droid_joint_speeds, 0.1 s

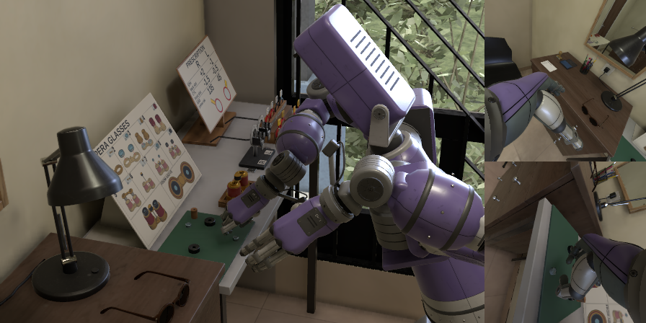R joints 110 63 -108 138 19 -62 37, 453 -170 37, 40 -34 -85, 65 76 0, 15, tips 17 26 106, 17 68 108, 6 43 74, -10 40 66. L joints 102 138 -37 133 123 -62 80, 296 363 382, 48 -57 -67, -62 -76 20, 96, tips 15 12 123, 21 -106 124, 4 -106 125, -13 -107 122. Torso joints 411. Base. Camera 162 1536 1169, 14 -87 -48, -99 -14 -2

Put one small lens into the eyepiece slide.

[-0.19, -0.05, -0.04, -0.11, -0.24, 0.06, 0.09, 0.85, 0.000, 0.000, 0.000, 0.000, 0.000, 0.000, 0.000, 0.000, 0.000, 0.000, 0.000, 0.000, 0.00, 0.00, 0.00, 0.00, 0.00, 0.00, 0.00, 0.00, 0.000, 0.000, 0.000, 0.000, 0.000, 0.000, 0.000, 0.000, 0.000, 0.000, 0.000, 0.000, 0.000, 0.000, 0.000, 0.00]
